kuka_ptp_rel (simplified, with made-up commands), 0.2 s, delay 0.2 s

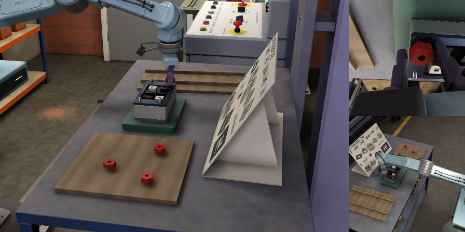R joints -15 70 -35 42 8 89 -51, 766 53 97, 0 1 -100, 27 -96 -1, 37. Torso joints 575. Base. Camera 1025 -1317 615, -16 89 -43, 98 18 0

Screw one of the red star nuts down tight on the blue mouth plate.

PTP_REL {A1 1.29, A2 -1.46, A3 3.79, A4 2.15, A5 -2.86, A6 -2.04, A7 -21.69}
GRIP(37.2)
